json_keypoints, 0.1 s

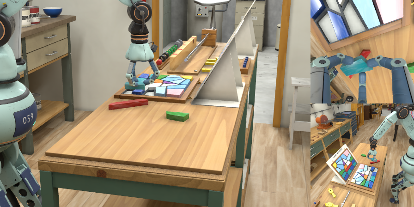R 409 175 81, 0 -1 -100, 67 -75 1, 34, tips 0 -30 133, 18 10 131, -21 13 132. Base. Camera 855 -1368 519, -23 93 -30, 97 25 0
{"arm": {"points": [409.2, 176.3, 201.4, 391.1, 195.7, 81.2, 427.3, 155.1, 81.6], "thumb": [0.0, -30.4, 133.4], "index": [17.5, 9.8, 130.8], "middle": [-21.4, 13.0, 132.2]}, "base": [0.0, 0.0, 0.000]}

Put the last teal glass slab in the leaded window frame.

{"arm": {"points": [395.9, 198.4, 203.3, 379.1, 208.8, 83.3, 412.9, 188.6, 83.3], "thumb": [0.0, -20.1, 128.4], "index": [7.4, 6.0, 124.4], "middle": [-7.2, 1.1, 121.2]}}
